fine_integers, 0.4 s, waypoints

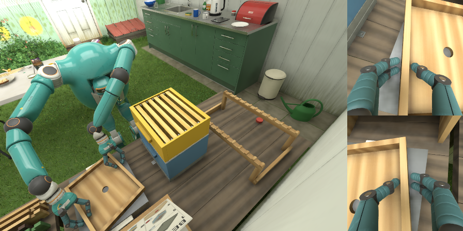R 719 -378 759, 53 21 -82, 23 -97 -10, 23, tips 0 -20 145, 12 19 146, -12 20 146. L 562 -157 759, 57 5 -82, 24 -96 11, 23, tips 0 21 145, 12 -19 146, -12 -20 146. Base. Camera 1124 -106 1528, -61 37 -70, 59 81 -8
71937,-37827,75857,-28376,-2934,-8608,2283,0,-2031,14509,1151,1938,14602,-1152,1985,14630,56191,-15698,75945,29351,4141,9354,2311,0,2076,14480,1151,-1921,14587,-1151,-1969,14611,0,0,0

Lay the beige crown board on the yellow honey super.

71979,-37772,75811,-28378,-2930,-8631,1256,0,-1674,14570,1152,1033,14634,-1151,1074,14670,56207,-15699,75985,29346,4137,9358,1325,0,1358,14546,1152,-1313,14616,-1151,-1388,14638,24,10,0
